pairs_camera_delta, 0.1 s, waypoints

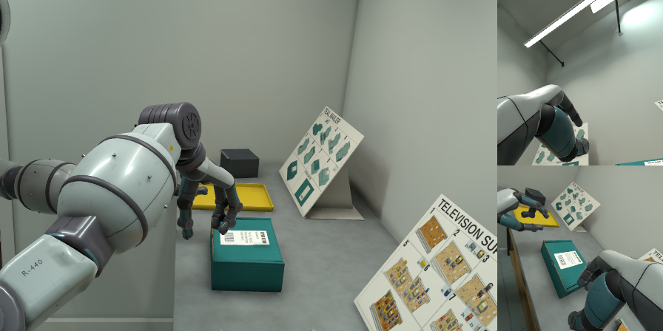R -90 122 1037, -12 94 31, 73 -12 67, 56, tips 21 20 153, 30 96 155, 6 96 155. L -113 39 1311, 92 34 22, -34 94 0, 13, tips 21 -34 153, 23 -82 154, 9 -54 93. Base. Camera 1439, 8 -95 -31

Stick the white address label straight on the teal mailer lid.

R: position x=-2 y=-1 z=-9 rotation rx=-0.2 ry=+2.0 rz=+0.8 grip=+1 thumb thumb_x=+0 thumb_y=+0 thumb_z=+0 index index_x=+0 index_y=+1 index_z=+0 middle middle_x=+0 middle_y=+1 middle_z=+0 | L: position x=+0 y=+0 z=+0 rotation rx=+0.0 ry=-0.2 rz=+0.0 grip=-1 thumb thumb_x=+0 thumb_y=+0 thumb_z=+0 index index_x=+0 index_y=+0 index_z=+0 middle middle_x=+0 middle_y=+0 middle_z=+0 | base forward=+0 left=+0 turn_left=+0.0
